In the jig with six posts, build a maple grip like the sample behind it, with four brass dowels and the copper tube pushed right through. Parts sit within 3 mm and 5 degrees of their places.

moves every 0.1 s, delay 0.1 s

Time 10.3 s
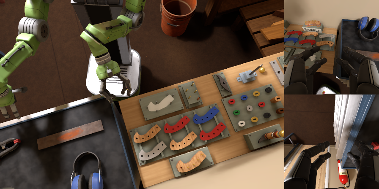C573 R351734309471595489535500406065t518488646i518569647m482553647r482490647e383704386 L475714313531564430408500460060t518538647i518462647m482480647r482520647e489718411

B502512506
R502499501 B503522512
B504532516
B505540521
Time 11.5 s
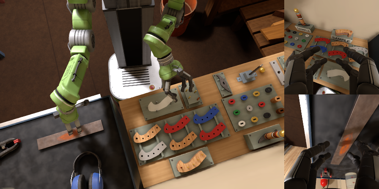C573 R424734289474595484552500414065t518488646i518569647m482553647r482490647e442704371 L545714315543564436417500444060t518538647i518462647m482480647r482520647e541718414

B507566535
B507563533
L498499502 B506558530
B506553527
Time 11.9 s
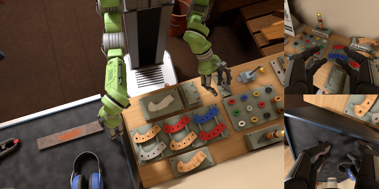C573 R467734284475595482560500420065t518488646i518569647m482553647r482490647e475704367 L585714322549564441423500436060t518538647i518462647m482480647r482520647e570718420

B506546524
B505538520
R497500500 B504530516
B503522511
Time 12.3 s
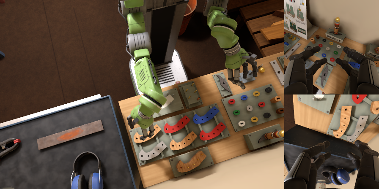C573 R497734283476595480565500424065t518488646i518569647m482553647r482490647e499704366 L612714329553564444428500431060t518538647i518462647m482480647r482520647e590718425

B502512506
hold
hold
hold
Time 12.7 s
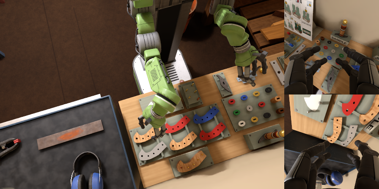C573 R506734283477595479567500426065t518488646i518569647m482553647r482490647e506704366 L620714332554564446429500430060t518538647i518462647m482480647r482520647e596718427

hold
hold
hold
hold
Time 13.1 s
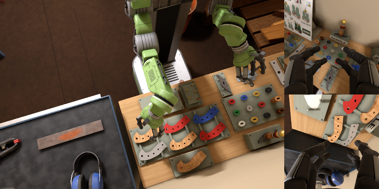C573 R504734283477595479567500426065t518488646i518569647m482553647r482490647e506704366 L618714331554564446429500429060t518538647i518462647m482480647r482520647e596718427

hold
hold
hold
R500508501502500498500
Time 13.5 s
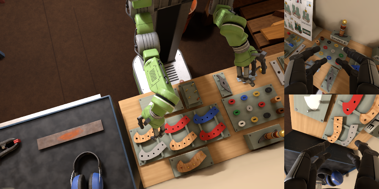C573 R505734283477595479567500426065t518488646i518569647m482553647r482490647e506704366 L619714331554564446429500429060t518538647i518462647m482480647r482520647e596718427

R501519500504500495500
R502530500507500492500
R502538499509500490500
R502542499510501489500
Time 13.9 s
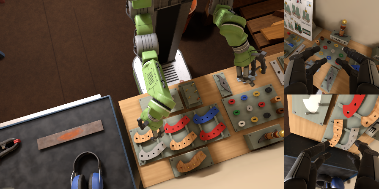C573 R505741283483597485567500426065t518488646i518569647m482553647r482490647e505704365 L619714331554564446429500429060t518538647i518462647m482480647r482520647e596718427

R502543499510501489500
R502537500507500491500
R501530501504500494500
R501522502502500497500
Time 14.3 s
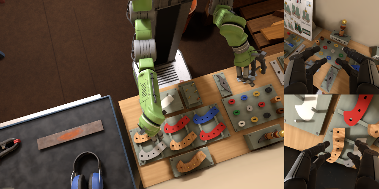C573 R507758282497600498566501425065t518488646i518569647m482553647r482490647e503706360 L619714331554564446429500429060t518538647i518462647m482480647r482520647e596718427

R500516501
R500508501
hold
hold
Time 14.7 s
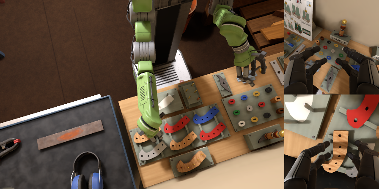C573 R507766282500600500566500425065t518488646i518569647m482553647r482490647e503708359 L619714331554564446429500429060t518538647i518462647m482480647r482520647e596718427

R500500501
Rm500492500
Rm500484500
Rm500485500
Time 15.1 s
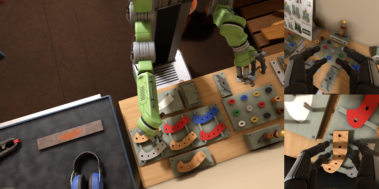C573 R507766282500600500566500425065t518488646i518569647m482548647r482490647e503708359 L619714331554564446429500429060t518538647i518462647m482480647r482520647e596718427

Rm500490500
hold
Rm500495500
Rm500493499r500501499
Rt500501501m500492499
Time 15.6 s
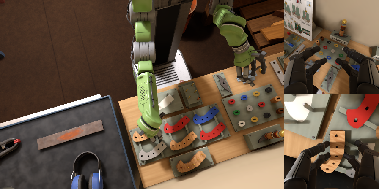C573 R507766282500600500566500425065t518488646i518569647m482538647r482490647e503708359 L619714331554564446429500429060t518538647i518462647m482480647r482520647e596718427

Rt500502501m500492499r500503498
Rm500492499r500505498
Rt500504499r500506498
hold
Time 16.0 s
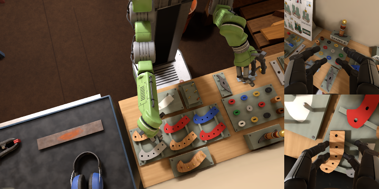C573 R507766282500600500566500425065t518488648i518569647m482536647r482489647e503708359 L619714331554564446429500429060t518538647i518462647m482480647r482520647e596718427

hold
R500490501
R501480503
R506472511
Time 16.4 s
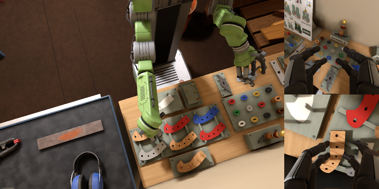C573 R507763282500600500566500425064t518489647i518569647m482536647r482489647e503708359 L619714331554564446429500429060t518538647i518462647m482480647r482520647e596718427

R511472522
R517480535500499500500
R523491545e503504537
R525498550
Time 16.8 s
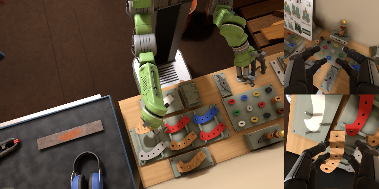C573 R514754295500600499567499426064t518489647i518569647m482536647r482489647e504706371 L619714331554564446429500429060t518538647i518462647m482480647r482520647e596718427

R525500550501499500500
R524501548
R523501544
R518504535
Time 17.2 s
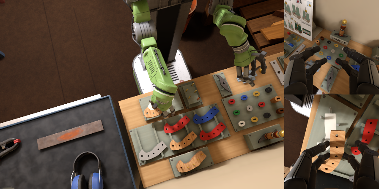C573 R524754314499600499568500426064t518489647i518569647m482536647r482489647e503707387 L619714331554564446429500429060t518538647i518462647m482480647r482520647e596718427

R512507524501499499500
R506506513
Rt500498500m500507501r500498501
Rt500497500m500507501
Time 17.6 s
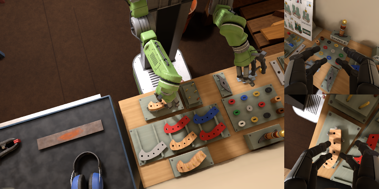C573 R527756320500600500568500427062t518491647i518569647m482529646r482494645e502707392 L619714331554564446429500429060t518538647i518462647m482480647r482520647e596718427

hold
hold
Rt500496500m500510500r500496500
Rt500497500m500513500
hold
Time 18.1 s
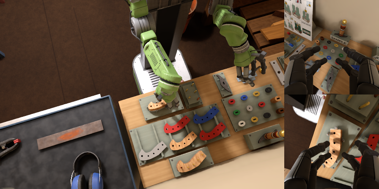C573 R527756320500600500568500427066t518488647i518569647m482538647r482490646e502707392 L619714331554564446429500429060t518538647i518462647m482480647r482520647e596718427

hold
hold
hold
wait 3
R499501502497500499500
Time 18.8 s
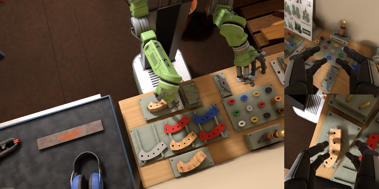C573 R527756320500600500568500427068t518486647i518569647m482549647r482488646e502707392 L619714331554564446429500429060t518538647i518462647m482480647r482520647e596718427

R498501504493500497500
R497502506490500495500
R497502507488500493500
R497502507487500493500
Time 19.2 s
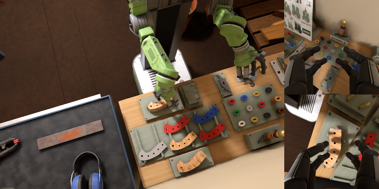C573 R526757321505599490568489427068t518486647i518569647m482549647r482487646e500709397 L619714331554564446429500429060t518538647i518462647m482480647r482520647e596718427

R497502507486500493500
R497502506486500493500e490509536 Le500499500
R497503506487500493500
R497503507487500493500
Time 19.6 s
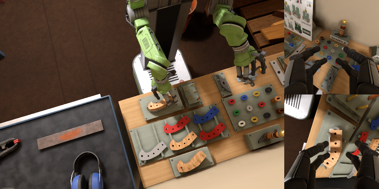C573 R526758323515595471566469432068t518486647i518569647m482549647r482487646e495713412 L619714332554564446429500429060t518538647i518462647m482480647r482520647e596718427

R497502506487500494500
R498502505489500495500
R498502504492500496500
hold
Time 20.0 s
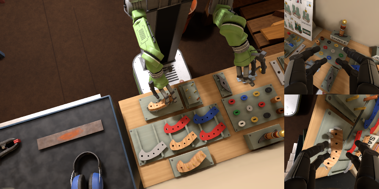C573 R525758325522587456563453438068t518486647i518569647m482549647r482487646e493713425 L619714332554564446429500429060t518538647i518462647m482480647r482520647e596718427

R500500501498500499500
hold
hold
R500500500
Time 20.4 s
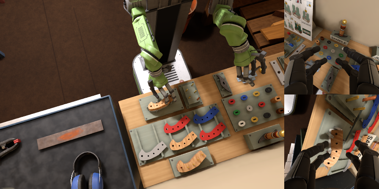C573 R525759325523585454562450440068t518486647i518569647m482549647r482487646e493712429 L619714332554564446429500429060t518538647i518462647m482480647r482520647e596718427

hold
R500500500
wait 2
R501507496
R503513492500499500500e502512492 Le500499500
R503514492e502513491 Le500498500
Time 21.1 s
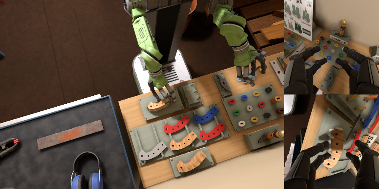C573 R525760324523586454562450440068t518486647i518569647m482549647r482487646e493713428 L619714332554564446429500429060t518538647i518462647m482480647r482520647e596718427

R503511494
R502506497
R501502499
Rt500497501
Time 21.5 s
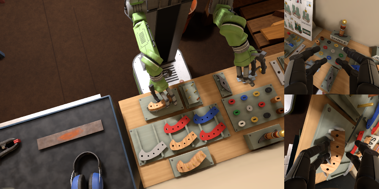C573 R526764321524586454563450440066t518487646i518569647m482549647r482487646e493717425 L619714332554564446429500429060t518538647i518462647m482480647r482520647e596718427

Rt500495502
Rt500496501m500491500r500506499
Rt500506501m500487500
Rt500510501m500489500
Rr500504500
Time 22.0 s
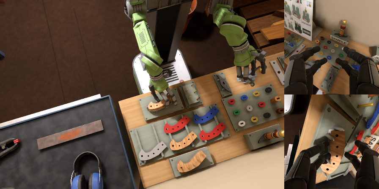C573 R526764321524586454563450440065t518488646i518569647m482542647r482491646e494717425 L619714332554564446429500429060t518538647i518462647m482480647r482520647e596718427

Rt500506500m500493499r500505499
Rm500489499r500506499
Rm500485498r500507498
Rm500484498r500506497
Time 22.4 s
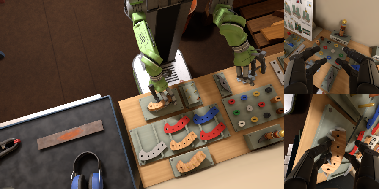C573 R526764322524586454563450440060t518493649i518569647m482540647r482494646e493717425 L619714332554564446429500429060t518538647i518462647m482480647r482520647e596718427

Rr500506496
Rr500505496
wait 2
R501496499
R501489499
R500479499
R500472500501501500500
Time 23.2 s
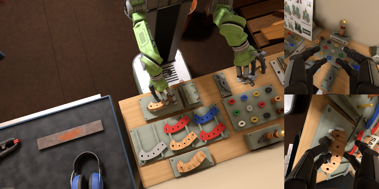C573 R526762321524586454563450440061t518492649i518569647m482539647r482492645e494716425 L619714331554564446429500429060t518538647i518462647m482480647r482520647e596718427

R500478500506501502500m500495499r500503500
R501486499510500504500m500493499r500504500
R501493498513500506500m500490498r500506500
R501496498514501506500t500505499m500487498r500507499
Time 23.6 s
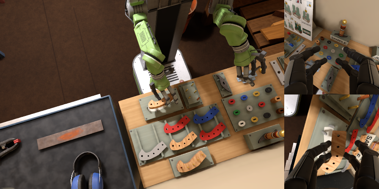C573 R526754322521589460564456436060t519493649i518569647m482540647r482492646e495715419 L619714332554564446429500429060t518538647i518462647m482480647r482520647e596718427

R501497499515501506500t500506499m500485498r500508497
R501497499515500506500m500484498r500509495
R500498499514500506500
R500499499514500506500e509496469 Le500499500
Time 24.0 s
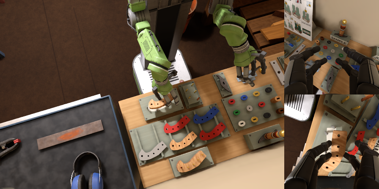C573 R526753321512598482566478428059t519495650i518569647m482540647r482493647e498712402 L619714331554564446429500429060t518538647i518462647m482480647r482520647e596718427

R501499500513500505500
R501500499511500505500
R500505500509500504500
R500507500506500503500
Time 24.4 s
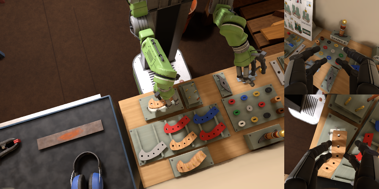C573 R526754321505600499567496426059t519495650i518569647m482540647r482493646e501709392 L619714331554564446429500429060t518538647i518462647m482480647r482520647e596718428

R499506501
hold
R500500501500500500500
R500499501
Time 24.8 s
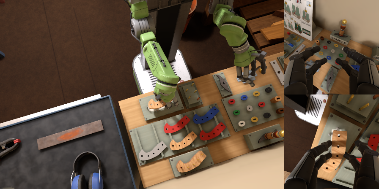C573 R526756321503600503567500426059t519495650i518569647m482540647r482493646e502709391 L619714331554564446429500429060t518538647i518462647m482480647r482520647e596718428

hold
hold
hold
R499500500502498502500
R499502499504495504500
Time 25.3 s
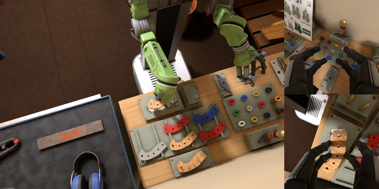C573 R526756321503600504567501426059t519495650i518569647m482540647r482493646e502709391 L619714331554564446429500429060t518538647i518462647m482480647r482520647e596718428

R499508499504496503500
R500514501
R500518501
R500518501
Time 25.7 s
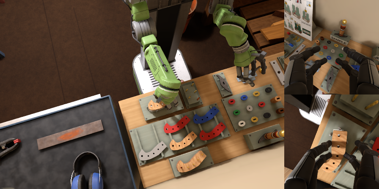C573 R526761321499600508570506429059t519495650i518569647m482540647r482493646e503710388 L619714331554564446429500429060t518538647i518462647m482480647r482520647e596718428

R499515501
R499510501
R501505501
R502502501m500496500r500501499
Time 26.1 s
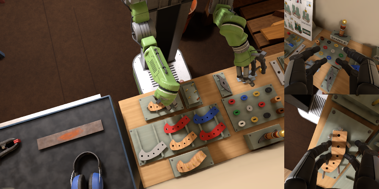C573 R526765321500600508570506429059t519494650i518569647m482539646r482493646e503712388 L619714331554564446429500429060t518538647i518462647m482480647r482520647e596718428

Rm500497500r500502498
Rr500503497
Rr500505496
R502501500r500507496
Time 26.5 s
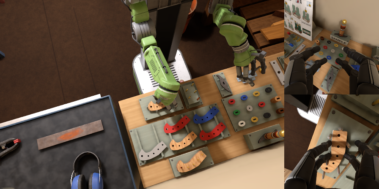C573 R526765321500600507570506429059t519494650i518569647m482540646r482492645e503712389 L619714332554564446429500429060t518538647i518462647m482480647r482520647e596718428

Rt500495500m500509500r500503497
Rt500492501m500516500r500501498
Rt500490501r500500499
Rt500497500m500516499r500498500
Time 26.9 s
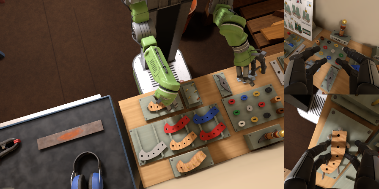C573 R526765321500600507570506429066t519487650i518569647m482548646r482491644e503712389 L619714332554564446429500429060t518538647i518462647m482480647r482520647e596718428

Rt500503500m500516498r500498502
Rt500505500m500514498r500498503
Rt500504500m500507500r500499502
Rm500497502r500501500
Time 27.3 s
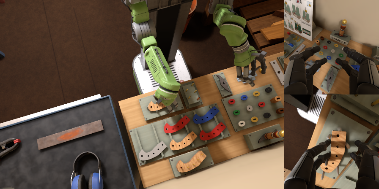C573 R527766321500600508570506429063t519490650i518569647m482562645r482489647e503712388 L619714331554564446429500429060t518538647i518462647m482480647r482520647e596718428

Rm500491503
hold
Rt500501499r500501499
Rm500493501r500502498
Rt500502498r500504497
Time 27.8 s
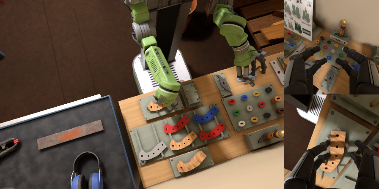C573 R527765320500600507570505429063t519490650i518569647m482559646r482489646e503712388 L619714331554564446429500429060t518538647i518462647m482480647r482520647e596718428

R499502502501500501500t500503498r500504498
R497501503t500503499
R496498504t500503500r500504499
R497490503500501500500t500502501r500503500
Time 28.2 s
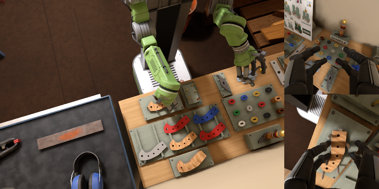C573 R526765321500600507570505429061t519493649i518569647m482558646r482492644e503713389 L619714331554564446429500429060t518538647i518462647m482480647r482520647e596718428

R499481502497502500500t500499501r500499501
R501470499495504500500t500497500r500498502
R505465494495504500500t500496499r500497502
R514475480496503500500t500496499
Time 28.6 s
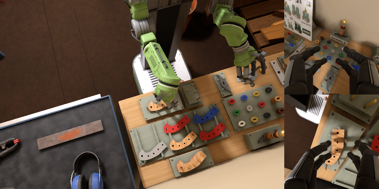C573 R526756321500600502567502426062t519492649i518569647m482553647r482492646e502710391 L619714331554564446429500429060t518538647i518462647m482480647r482520647e596718428

R524492467t500497499
R529502459t500499498
R530505458
R527507461
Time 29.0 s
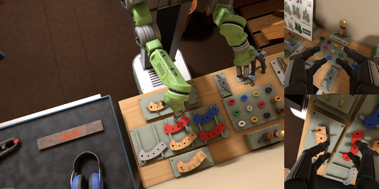C573 R536753307499600501566501425065t519489647i518569647m482553647r482490646e507707379 L619714331554564446429500429060t518538647i518462647m482480647r482520647e596718428

R524508466
R516512478
R509515489
R503512497
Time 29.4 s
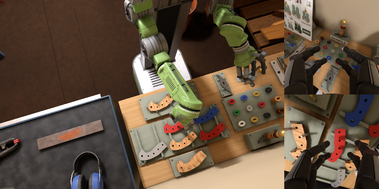C573 R544757295499600501566501425064t519489647i518569647m482553647r482490646e514705365 L619714331554564446429500429060t518538647i518462647m482480647r482520647e596718428

hold
hold
hold
R500508500
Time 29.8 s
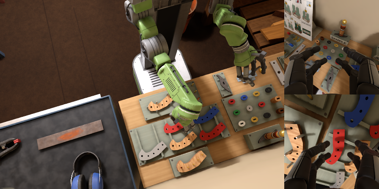C573 R544759294500600500566500425065t519489647i518569647m482553647r482490646e514707364 L619714331554564446429500429060t518538647i518462647m482480647r482520647e596718428

R501516500
R501520500
R500516501
R500510501
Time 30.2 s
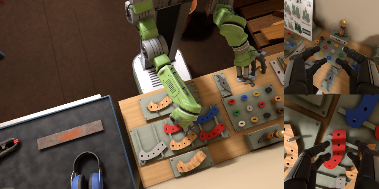C573 R545766294500600500566501425065t519489647i518569647m482553647r482490646e514709364 L619714331554564446429500429060t518538647i518462647m482480647r482520647e596718428

hold
hold
R499499501
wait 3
R499499502
hold
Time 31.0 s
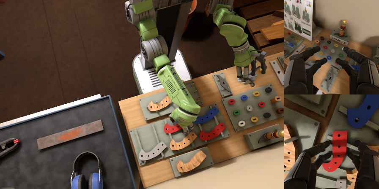C573 R545767294500600500566500425065t519489647i518569647m482553647r482490646e514710364 L619714331554564446429500429060t518538647i518462647m482480647r482520647e596718428

hold
hold
Rm500491501
hold
Rm500491500
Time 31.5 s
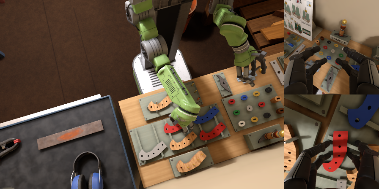C573 R545767294500600500566500425065t519489647i518569647m482551647r482490646e514710365 L619714331554564446429500429060t518538647i518462647m482480647r482520647e596718428

Rm500493500
Rm500495500
Rm500495499
hold
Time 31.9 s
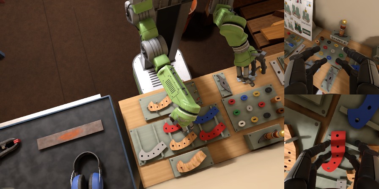C573 R545767294500600500566500425065t519489647i518569647m482541648r482490646e514710365 L619714331554564446429500429060t518538647i518462647m482480647r482520647e596718428

hold
Rm500497499
Rm500496499r500501500
Rm500496499
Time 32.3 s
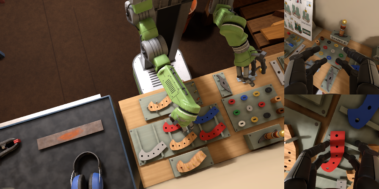C573 R545767294500600500566500425065t519489647i518569647m482538647r482490647e514710365 L619714331554564446429500429060t518538647i518462647m482480647r482520647e596718428

Rt499500500m500496500r500502500
R500498500m500496500r500503500
R500490500t499501499r500504499
R499480502m500496500
